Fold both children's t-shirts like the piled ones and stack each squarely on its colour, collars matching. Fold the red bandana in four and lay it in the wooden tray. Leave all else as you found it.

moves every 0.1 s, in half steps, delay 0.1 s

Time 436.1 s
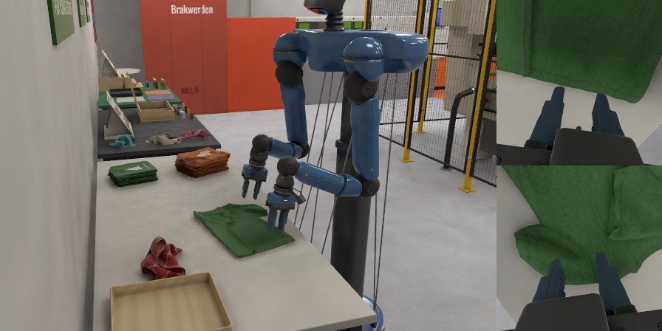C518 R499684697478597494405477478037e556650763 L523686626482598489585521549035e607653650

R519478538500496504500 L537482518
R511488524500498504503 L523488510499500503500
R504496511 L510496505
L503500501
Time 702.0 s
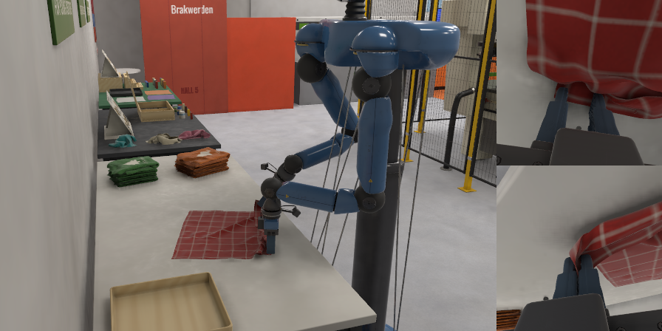C518 R510695700445582517471500404006e608623729 L517703616500600500504500600027e594644595

hold
hold
hold
L502506499500500500497
hold
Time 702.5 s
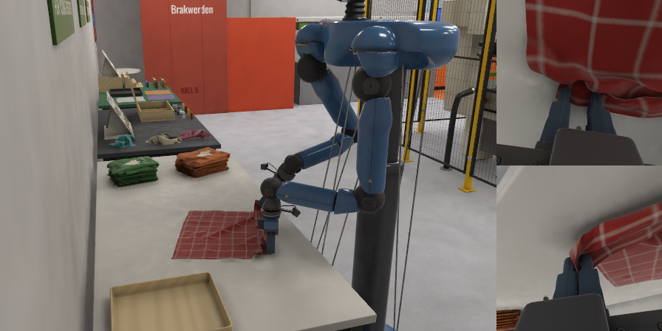C518 R510695700445582517471500404006e608623729 L517703616500600500504500600023e594644595

hold
L501504497
L501504497499500498495
hold
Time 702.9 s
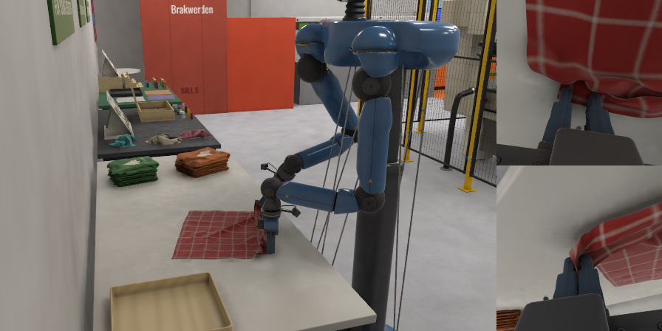C518 R510695700445582517471500404006e608623729 L517702616500600500504500600015e594644595

hold
L502506499
L502506499500500500492
L502504499500500500492
L502504499500500500495
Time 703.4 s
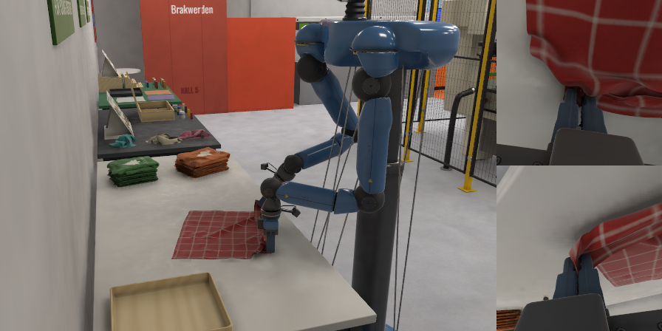C518 R510695700445582517471500404006e608623729 L517703616500600500504500600005e594644595

hold
L502506499
hold
L502504499
hold
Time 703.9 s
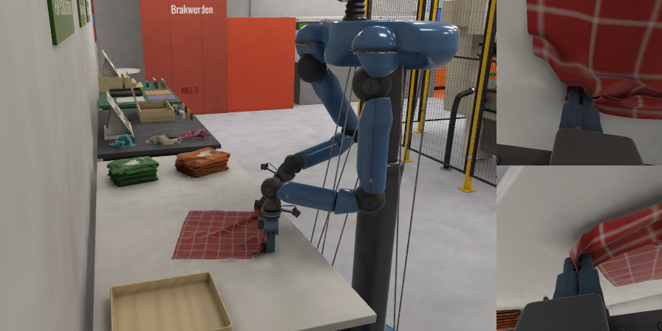C518 R510695700445582517471500404006e608623729 L517703616499600500504500600002e594644595

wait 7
R502498499 L504502499
R504498499 L507496495502500499500
R506494498 L510486492504500500500
R509492496 L510476492505498502500
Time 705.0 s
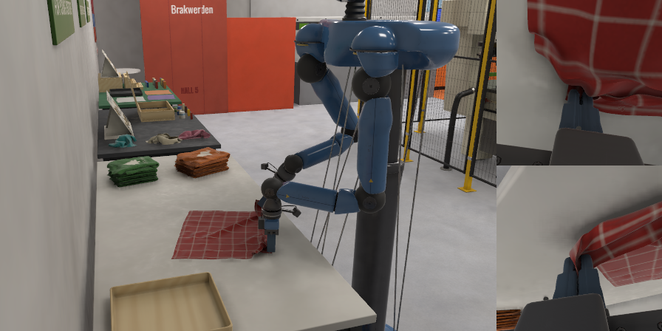C518 R510695700445582517471500404006e608623730 L517702615500600501504499600002e595644595

R511490496 L509472490505498502500
R509488495 L507472491506500504500
R509484495501500502500 L503470490507502506500
R510482492501498504500 L500468489507500508500
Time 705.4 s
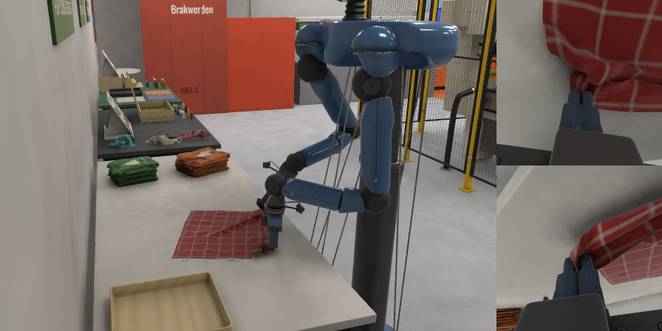C518 R512692699445582517471500404006e605622735 L519696613497600506503495600002e599644594

R508480493501498504500 L496466489508500510500
R506478493501498504500 L492466490508500510500
R505478496502498506500 L491466493508500510500
R501476497502500506500 L490466495506502510500
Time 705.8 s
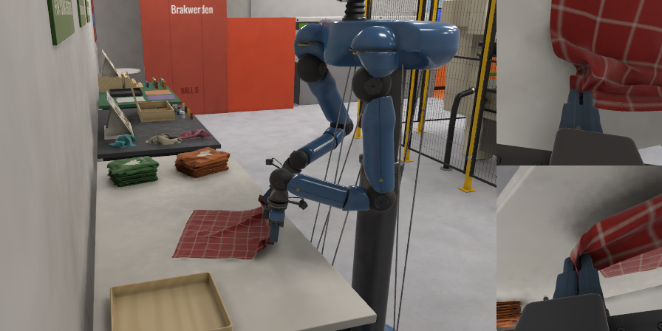C518 R514688698442580517472500404006e598620746 L518689611490599511504489599002e603643595

R496474500502500506500 L486466497504502509500
R493472498503498507500 L481466496504500509500
R490470497503498507500 L477466496504500509500
R486470497503500507500 L473468497504500509500
